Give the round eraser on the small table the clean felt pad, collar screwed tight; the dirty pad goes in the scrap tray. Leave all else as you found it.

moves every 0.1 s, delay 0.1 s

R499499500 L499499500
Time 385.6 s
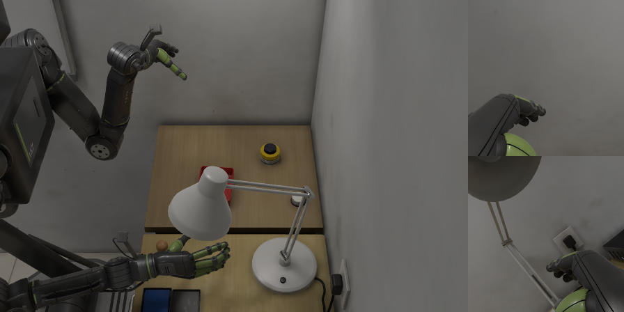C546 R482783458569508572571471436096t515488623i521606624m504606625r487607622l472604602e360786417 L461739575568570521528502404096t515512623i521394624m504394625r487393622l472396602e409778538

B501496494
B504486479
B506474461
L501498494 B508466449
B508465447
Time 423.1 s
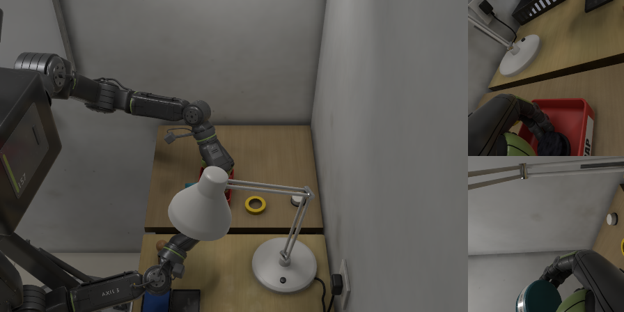C546 R476762476494437577591528530050t516514625i524580625m506579626r490543556l478542551e384785411 L486813529501600497444503583035t515478625i524427625m506430624r490457556l478458551e403768574

Lt500505500i500497500m500492501r500501504l501502505
Lm500497501r500502507l500501504
Lr500500504
Lm500501500r500500503l500500502
Lr500500502
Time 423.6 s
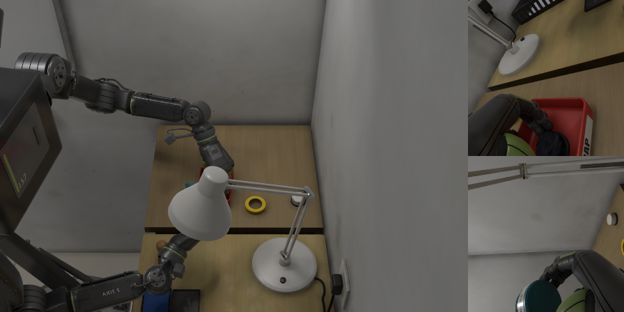C546 R477761476494437577591528530050t517514625i524580625m506579626r490543556l478542551e384785411 L486814529500600497444502583047t515484625i524422625m507421626r490459562l478460555e403768574

Rt501524495i498487498 L499490500r500500502
L499476500r500500502l500500502e503496503
L508465498499496499500t500502500i500498500m500498500r500500502
L523462495498490496500
L537469492497484494500r500501501l501500501
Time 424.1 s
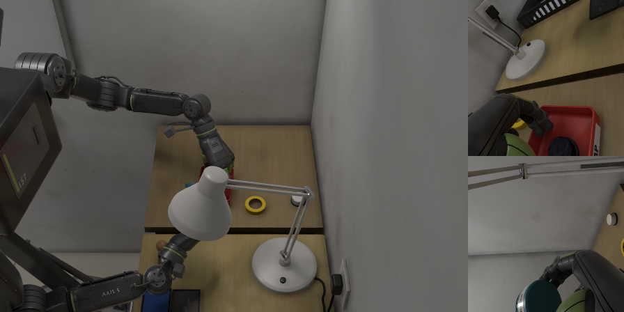C546 R477762476494437578591528530050t516514624i524580625m506579626r490543556l478542551e383785411 L487805529501600497442503581048t515484625i524422625m507422625r490459565l478460558e404767575

L548482490496478493500
L553492489495476492500
L554494488495475491500l500501501
L553494488496475491500
L553494488496475490500
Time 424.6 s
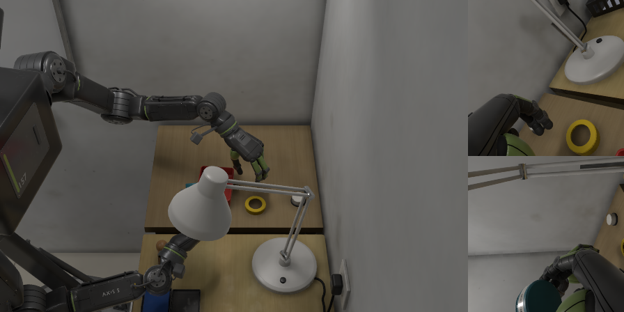C546 R477762476494437577591528530050t516514624i524580625m506579626r490543556l478542551e383785411 L513796524515598492416517552051t514486625i524421625m507420625r490460566l479460559e417771562

Rt500524496m500490498 L547495489496478491500
L537495491497483493500
L524496494499489495500
L509498497500495497500
hold
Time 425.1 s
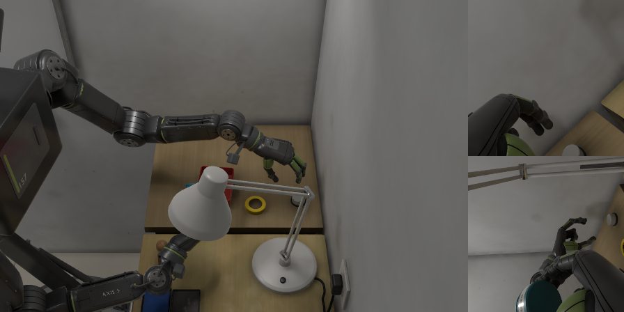C546 R477762475494437577591528530050t515514624i524580625m506579626r490543556l478542551e383785411 L537794519530595494406530518051t515486625i524421625m507420625r490460566l478461560e428772544

L498499500
hold
hold
L508510500501500508500
L516520500503500515500
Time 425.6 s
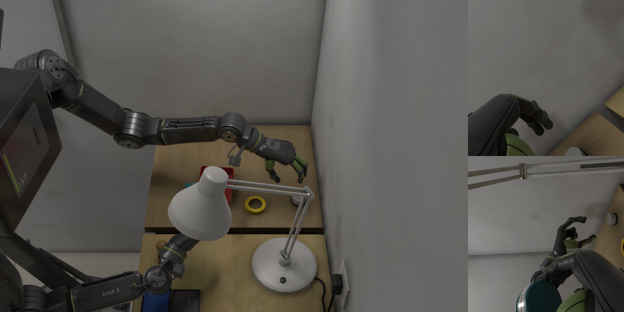C546 R477762476494437577591528530050t515514624i524579625m506579626r490543556l478542551e383785411 L537795519529595494406530517051t515486625i524421625m507420625r490460566l478461560e427773543

L518525500504500517500
L517527501504499516500
L513526501503499513500
L506525500502500507500
L500521501t500490500i500510500m500510500
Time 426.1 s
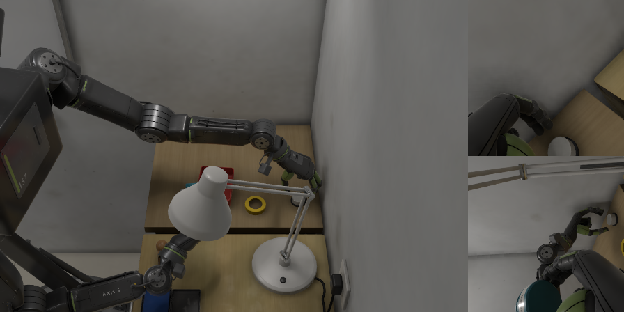C546 R477762476494437577591528530050t515514624i524579625m506579626r490543556l478542551e383785411 L545810518501600499402501518051t515486625i524421625m507420625r490460566l478461560e445758534

L498510501500500500500t501497500i500501500m500501500
L499501500t501491499i500504500m500504499r500500498l501500498
Lt500496500i500505500m500506500r501500500l501500500
Lt500496500i500505500m500505500r500500501
Lt500497500i500506500m500505500r500500501
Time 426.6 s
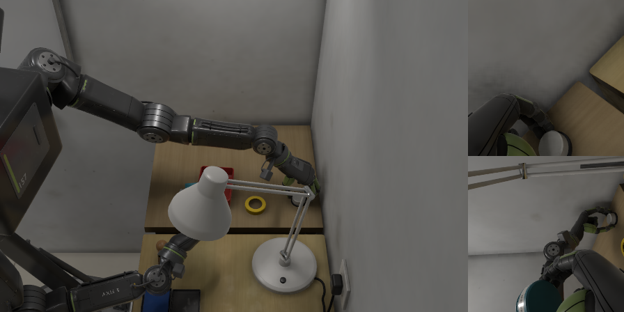C546 R477762476494437577591528530050t515514624i524579625m506579626r490543556l478542551e383785411 L545815519500600499402500518035t515478624i524428626m507428625r491460565l479461559e447756532

Li499502499m500501499
Lt501490498i499505499m500503499r500500498l500499498
Lt502483496i499508498m499506498r500500497l500500497
Lt502483495i499509498r500500497l501500497
Lt502483496i499511498m500507498r500500497l501500497
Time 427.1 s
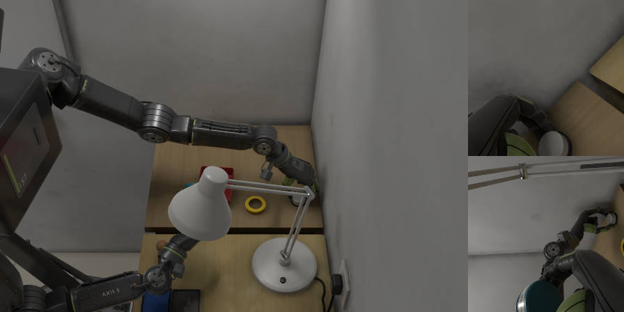C546 R477762476494437577591528530050t515514624i524579625m506579626r490543556l478542551e383785411 L545815519500600499402500518031t515476624i524428625m506431625r490460564l479461558e447756532

Rt503525495 Lm500507498r500500497
Lt501484496r500500497l500500498
Lt501488497i499509498m500505498r500500497l500500498
Ri498486498m500489497 Lt501489498i499508499m500504499l500500498
L498492499r500499497l500499498
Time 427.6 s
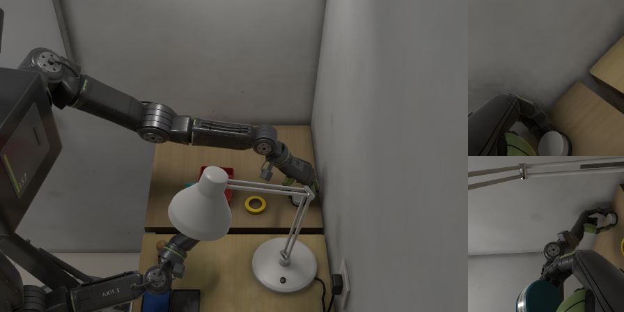C546 R477762476494437577591528530050t516514624i524580625m506579626r490543556l478542551e383785411 L545815519500600499402500518031t515476624i524429626m506432625r491460560l479461554e447756532

L497476499500501500500i499508498l500499498
L491463499498504498500
Rt501526495 L479460497495510495500r499499499l500499499
L468462496492515493500t502486497r499499499
L460464495490520490500t502484496i498509498m500505498l500499499
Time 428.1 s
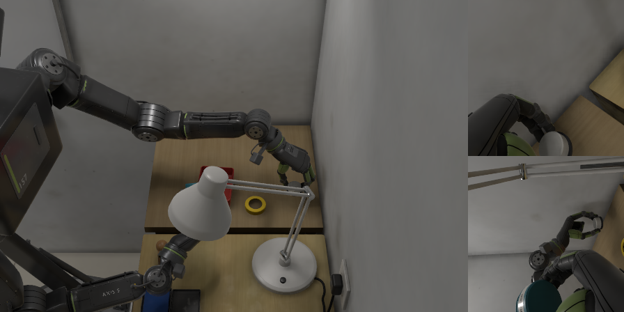C546 R477762476494437577591528530050t516514624i524580625m506579625r490543556l478542551e383785411 L540800518506600494404507528031t515476624i524429625m506432625r490459557l478459552e442761539

L455466495489523489500t502482495i498510498m500506498r500499499
L453468494488525488500
L454468493487525488500t502483496r500498499e470512521
L454468491487525488500e474510515
L455467487487525488500e479507510
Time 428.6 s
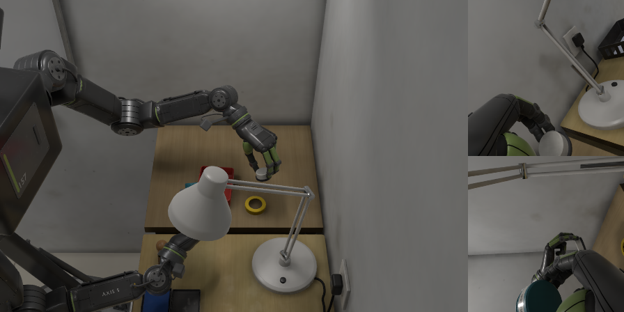C546 R477762476494437578591528530050t516514624i524580625m506579625r490543556l478542551e383785411 L517781515520592468429537560030t515475624i524429626m506432625r490457556l478458551e423771554

L456467483488525488500e484506505
L458468479488525488500
L458468474487525488500
L459467470487525488500
L460468468487525488500
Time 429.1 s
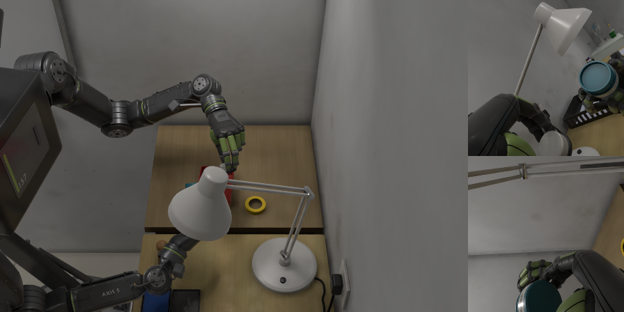C546 R477762476494437577591528530050t516514624i524580625m506579625r490543556l478542551e383785411 L493763503519577439473564572030t515476624i524429626m506432625r490457556l478458551e415775557

L461469466488525488500
L470479469490519490500
L481490474493513494500
L491496484496507497500t502486497i499509498m500505499
L497498494t502489497i499508498m500504499
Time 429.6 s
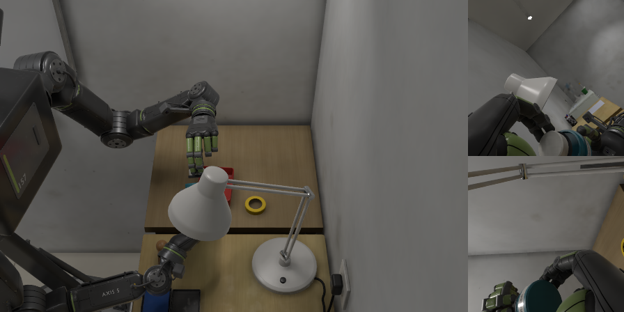C546 R477762475494437577591528530050t516514624i524580625m506579625r490543556l478542551e384785411 L478752488507562422509577563031t515476624i524429626m506432625r490457556l478458551e416778549

Rt500526495
L498499499
hold
L498501497501500500500
L498503496503499500500
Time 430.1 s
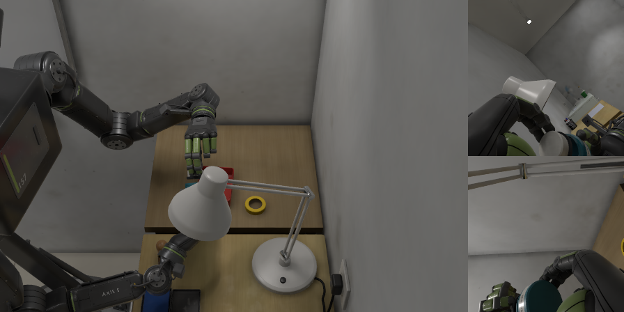C546 R477762476494437577591528530050t514514624i524580625m506579625r490543556l478542551e383785411 L477752487507562422510578562031t515476624i524429625m506432625r490457556l478458551e416778548

L499504495
L499503495
L499503495
L499503495
L499501496
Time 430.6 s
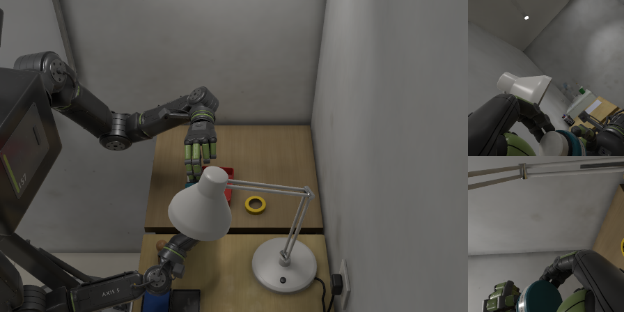C546 R477762476494437577591528530050t514514624i524580625m506579625r490543556l478542551e383785411 L477755485508564423509576564031t515476624i524429625m506432625r490457556l478458551e415778547

Lt501487498
hold
Rt503526495m501488497
Lt501489498i499506499m500503499
Lt500496499i500502500m500501500
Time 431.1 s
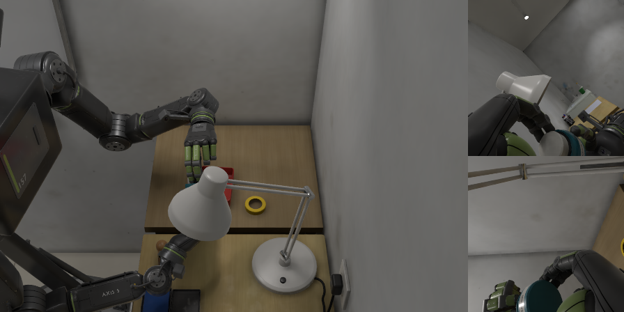C546 R477762475494437577591528530050t514514624i524580625m506579625r490543556l478542551e383785411 L477755484508564423509576564031t515476624i524429625m506432625r490457556l478458551e415779547

L499498500t500501500i500499500m500499500
Lt500503500i500497500m500497500
Lt500505500i500495500m500495500
Lt500508500i500493500m500491500r500501502l500501501
L499498500t500504500i500497500m500495500r500504504l501502505
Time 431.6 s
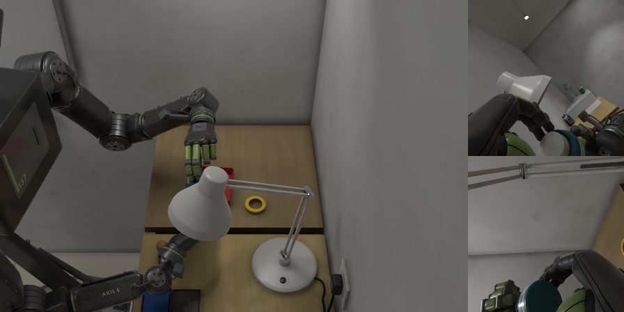C546 R477762476494437577591528530050t515514624i524580625m506579625r490543556l478542551e383785411 L477755484508564423509576564039t515481624i524425625m506428625r490457556l478458551e415778547

L499494509501499500500t500513500i500488500m500485500r500501505l500501504
L500490520502499500500t501513500i500488500m500486500r500501503l500501503
L507502529505496502500r500500502l500501504
L516519534508492504500r500500502l501501504
L520529534510490505500r500500502l501500504
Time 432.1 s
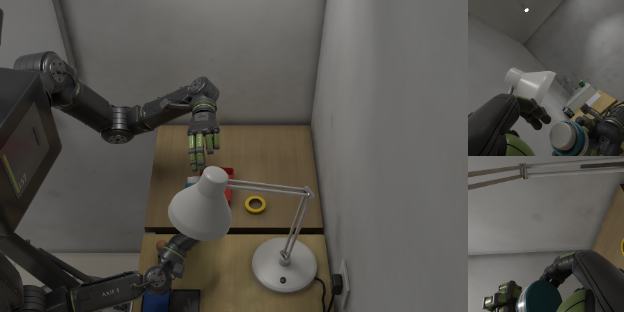C546 R477762476494437577591528530050t515514624i524580625m506579625r490543556l478542551e383785411 L480755494510568427504573569071t515496625i524411626m506410625r490459561l478461557e416776552

L522531533511490505500i500499500r500500502
L523533530512490505500r500500502
L525535526513489506500r500500502
Rt504526495 L527536522513488506500r500500502
L529536519513488505500
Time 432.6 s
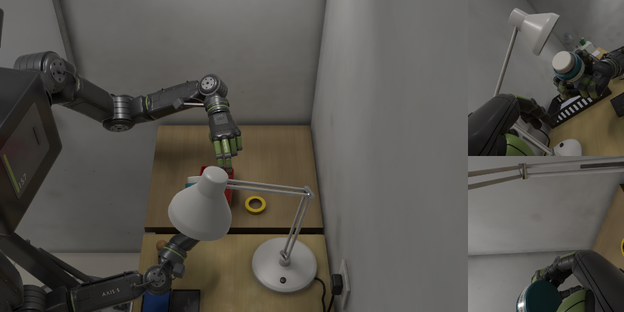C546 R477762476494437578591528530050t515514624i524580625m506579625r490543556l478542551e383785411 L494775512514583446482556581073t515497624i524410626m506410625r490459565l479461560e416773560

L529536516513488505500r500501501
L529536513513488505500
L524530509512490504500
L517521506509492503500
Rt501527495i498485498 L509511503
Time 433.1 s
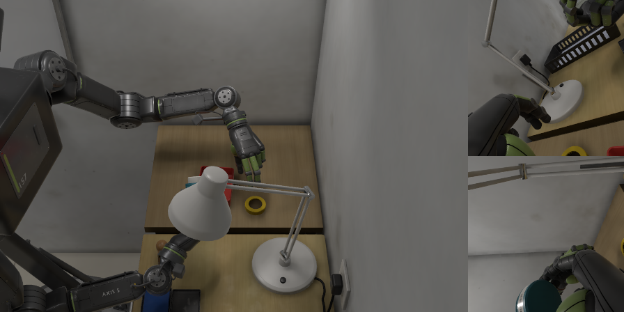C546 R477762476494437577591528530050t517514624i524580625m506579625r490543556l478542551e383785411 L509794520514594469460534585073t515497624i524410626m506410625r490460566l479461560e422769560

hold
L499498499501500500500
L499498499
hold
L499500498
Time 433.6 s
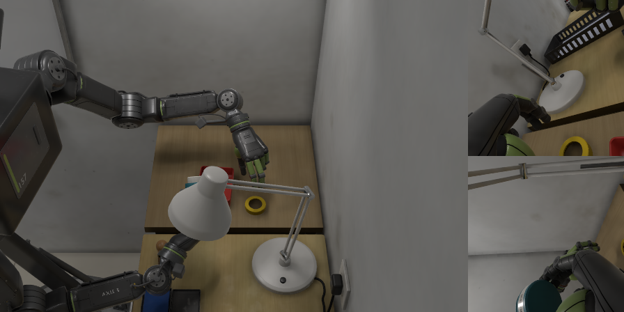C546 R477762476494437577591528530050t516514624i524580625m506579625r490543556l478542551e383785411 L511796521513595472458531585073t515497624i524410626m506410625r490460566l479461560e424769559

L503507492506500503500
L507516485513500506500
L510525480517500508500
L510532479518499508500
L507531486513499505500
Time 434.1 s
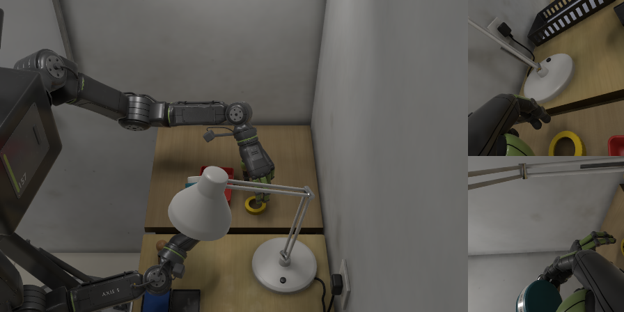C546 R477762476494437577591528530050t516514624i524580625m506579625r490543556l478542551e383785411 L514806515503600491456509589073t515497624i524410626m506410625r490460566l479461560e430767554

Rt501526495i498486498m500489498 L502525495505500502500t500495500i500504500m500505500
L499514499t500488500i500511500m500512500
L498504500t500488500i500511500m500512500
Lt500494500i500506500m500506500
Lt500491499m500503499r500500499l500500499
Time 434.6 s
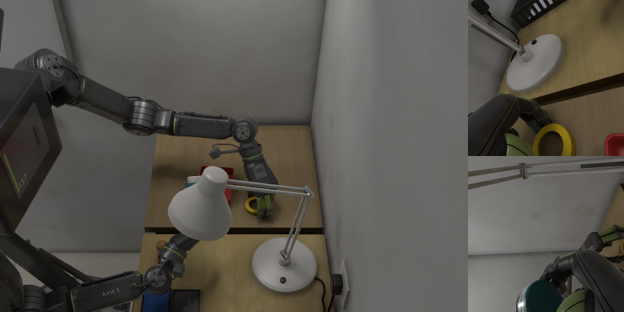C546 R477761476494437578591528530050t515514624i524580625m506579626r490543556l478542551e383785411 L515815513500600499456501590056t515489625i524418626m506419625r490460566l479461560e434766548

L499499499501500500500t501473496i499511499m500510498r500500497l500500497
Lt503458489i498520497m500518495
Lt504459488i498521496m499520494r500500497l501500497
Lt504457486i497525495m499523493r500500497l501499498
Lt504458486l501499498
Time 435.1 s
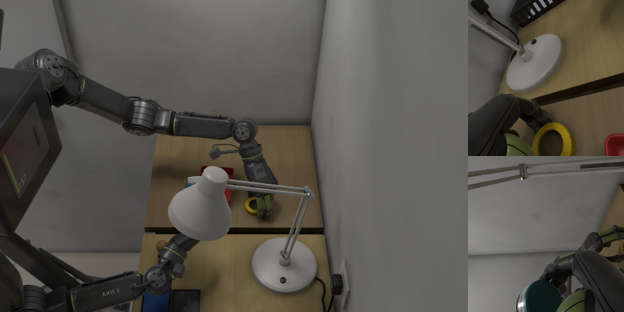C546 R477762476494437577591528530050t515514624i524580625m506579626r490543556l478542551e383785411 L515815513500600500456500590052t515485624i524418625m506420625r490460562l479461556e434766548

Lt503462488i498524495m500521494r500500497l500500498
Lt503466491i498520497m501518496l500500498
Lt502471493i499517498m501515497r500499497l500500498
L499498499t502476495i498514498m501512497l500499498
L499486499t501479497i499512499m500511498l500499498
L497470500499498500500t501480497m500510498r499499499
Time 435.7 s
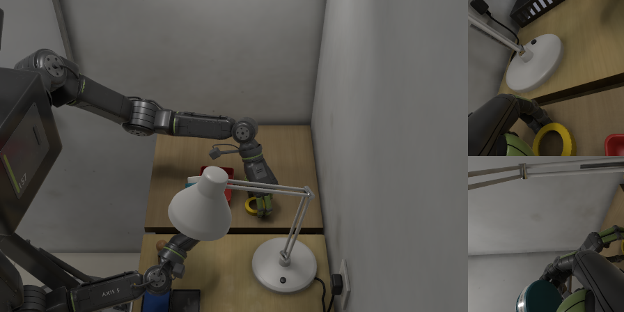C546 R477762476494437577591528530050t515514624i524580625m506579626r490543556l478542551e383785411 L515815513500600500456500590052t515486624i524419625m506420625r490459558l479460553e434766548

L491458501495493503500r499499499l500499499
L482454502490487506500t502475495i498513498m500511497l500499499
L477456503487482507500t502470494i498516498m500514497r500499499
L474462503486480508500t503466492i498518497m500516496r500498499e476512511
L473465502484479509500t503465491i498519497
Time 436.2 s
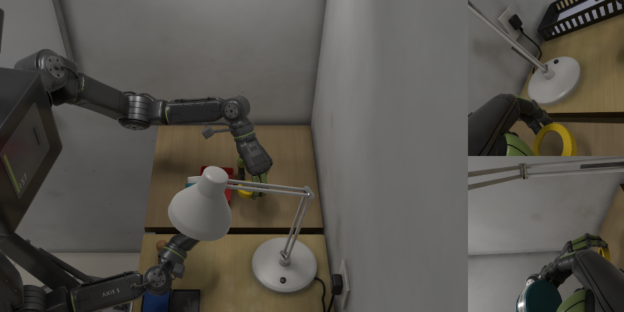C546 R477762476494437577591528530050t515514624i524580625m506579626r490543556l478542551e383785411 L509795513494599487440507580052t515487624i524419625m506421625r490458556l478458551e428767556

L473467500484479509500
L473467497485479509500i498518497
L474466493485479509500t502467492
L474466488485479509500t502469493i498517497m500514496
L474467483484479509500t502472494i498516498m501513497
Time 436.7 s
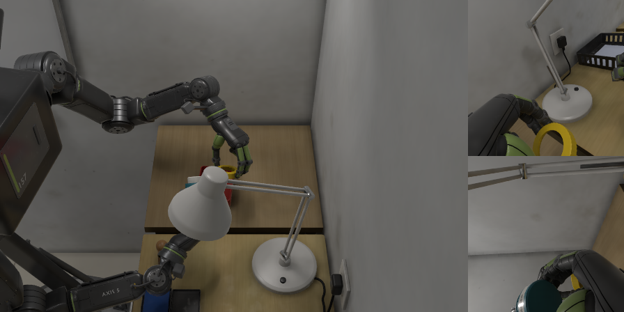C546 R477762476494437578591528530050t515514624i524580625m506579626r490543556l478542551e383785411 L494776512490589456412513547052t515487624i524419625m506421625r490457556l478458551e414774559

L474467478484479509500t502473495i498514498m501512497
L475466473484480509500t502475495e491513475
L476466470485480509500i498513498m500511497e496513470
L476468469485480509500
L482479471488485507500i498514498m500512497
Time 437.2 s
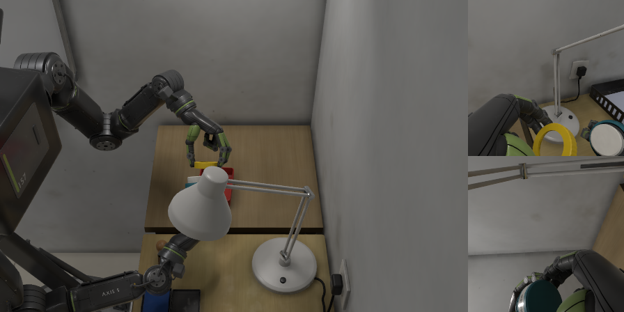C546 R477762476494437577591528530050t515514624i524580625m506579626r490543556l478542551e384785411 L481758499499572431400505506052t515487624i524419625m506421625r490457556l478458551e407781548

L489491475493491504500t502472495i498515498m500513497
L494497485497496502500t502471494i498516498m500514497
hold
hold
hold
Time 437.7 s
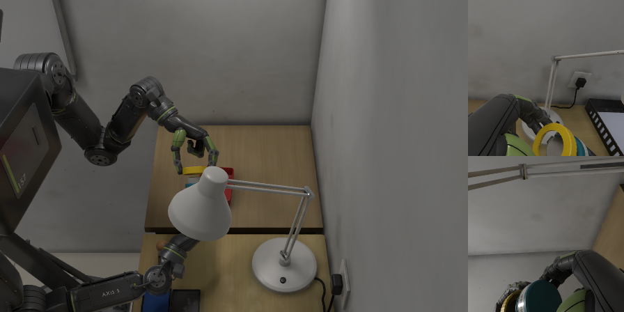C546 R477762475494437577591528530050t515514624i524580625m506579626r490543556l478542551e384785411 L476753489506563423401497489052t515487624i524419625m506421625r490457556l478458551e406784538

hold
L500503496502500500500
L500507492504499500500
L500507489e497501499
L500507489e496501503
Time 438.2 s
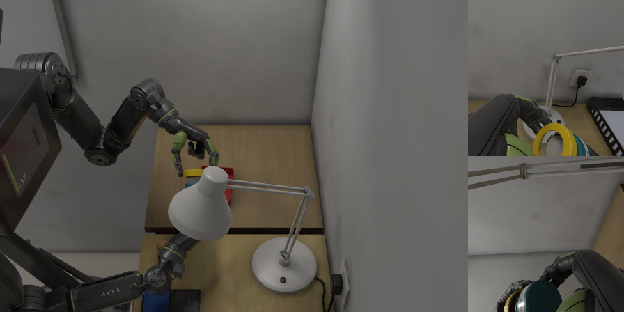C546 R477762476494437577591528530050t515514624i524580625m506579626r490543556l478542551e384785411 L476755487507566425401497488052t515487624i524419625m506421625r490457556l478458551e406784538

L500508490e496501505
L499507491e496500505
L499503494e498500503
hold
hold
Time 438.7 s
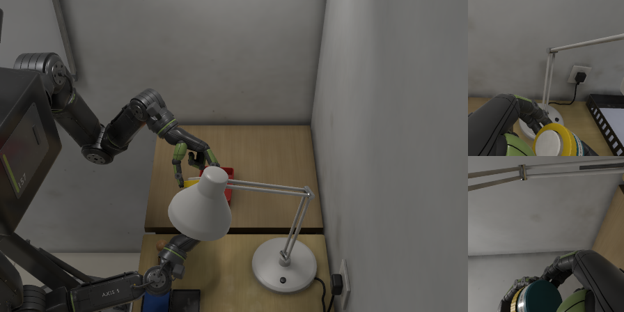C546 R477762475494437578591528530050t515514624i524580625m506579625r490543556l478542551e383785411 L477758483507566425401497488052t515487624i524419625m506421625r490457556l478458551e404784540

hold
R498497501499493507500 L499499498501509490500
R499497501498486515500 L500499497503518480500
R499497501498480522500 L500500497504524472500
R499497501498477527500 L500500497504528467500e487491534
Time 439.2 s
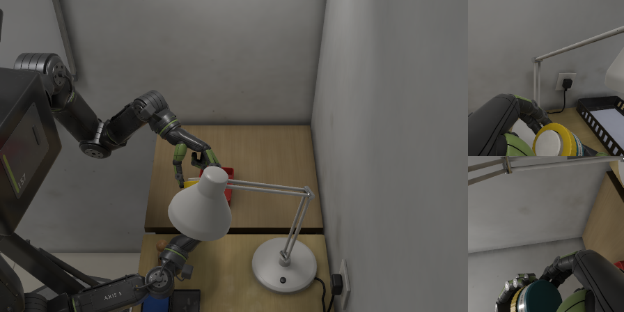C546 R477762475493437577581542542050t515514624i524580625m506579625r490543556l478542551e386784405 L477758483507567426402517506052t515487624i523419625m506421625r490457556l478458551e402784545

R499497501497476527500 L500499497503529467500t501471494
R500497501497477525500 L499499496503528468500
R500498501497478525500 L500500497503527468500
R500497501497478525500 L500499497503527469500e518491507
R500496501497477526500 L500498496504528468500
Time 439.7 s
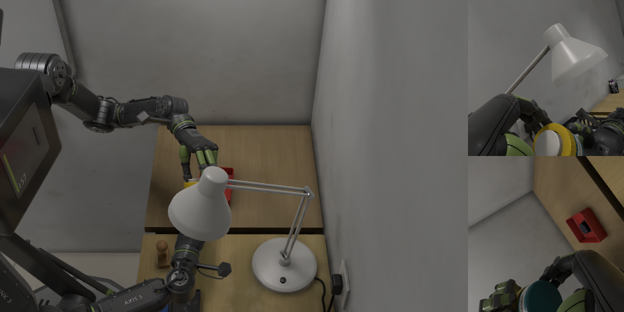C546 R477762475491436576529572564050t514514624i524580625m506579626r490543556l478542551e401773391 L478757482509566426444565551052t515487624i523419625m505421625r490457556l478458551e402776563

R499496501498476527500 L500498496504531466500
R499496501498475528500t504525495 L500498496504532464500
R500496502497475528500 L499498496504532464500
R499496502497476526500 L499497496504530466500
R499496502498480522500 L499497496503526471500
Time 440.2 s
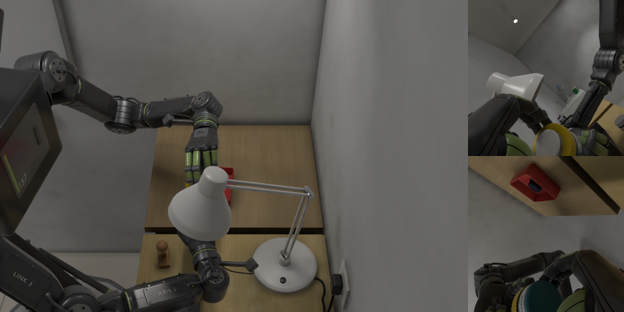C546 R477762475490434575462572558050t514514624i524579625m506579626r490543556l478542551e418761397 L479756481510565425525571565052t515487624i523419625m505421625r490457556l478458551e418773557

R498496502499486515500 L498497497502519480500t500484498i499508499m501507498
R497496502499493507500 L498498498501509491500t500498500i500501500m500501500
L498498498501503497500t500502500i500498500m500498500
Lt499503500i500496500m500496500
R499497501501502497500 L498499499499497504500t499508500i500491500m500490500r500501502l500501501
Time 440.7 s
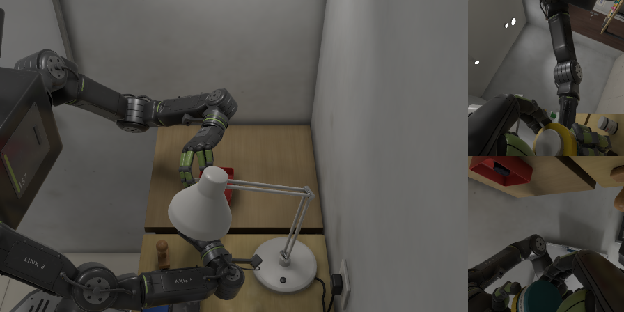C546 R477762476490434574440564549050t515514624i524580625m506579626r490543556l478542551e426754407 L479755481509565425555560558056t516490624i524418625m506420625r490457556l478458551e428768554

R499499500501509490500 L498499500498489513500t499508500i500493500m500492500r500503503l501502503
R498499499502516482500 L498499500497480522500t500505500i500497500r500503505l501502506
R497499498503521476500 L497500500497473529500t501500500r500501506l500500504
R497499498503523473500 L497501501496470533500t500498500i500501500m501500500r500500505l500501503
R498499499502525472500 L497500502495469534500t500498500r500501503l500500502e463511512
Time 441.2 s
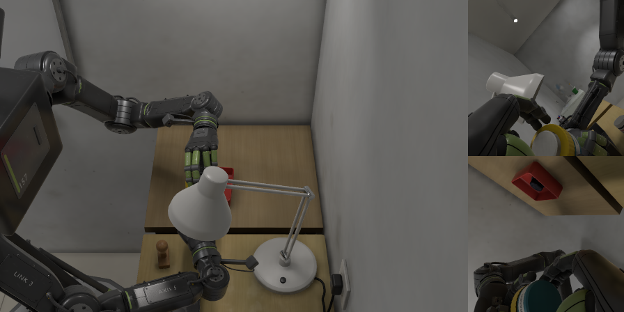C546 R477761476489434575475574562050t516514624i524580625m506579626r490543556l478542551e418761397 L478756481509566425508574567070t515496624i524411625m506412625r490460562l478460556e419772557

R498499500502525473500 L498500501495469534500r500500502
R498500499503523474500 L498500500496470533500r500500502l501500502e473503511
R498500499503522474500 L497499500496472532500e477512490
R498500500503522474500 L497499501495472532500e481518474
R498499500503522474500 L498500500495471533500l500500501
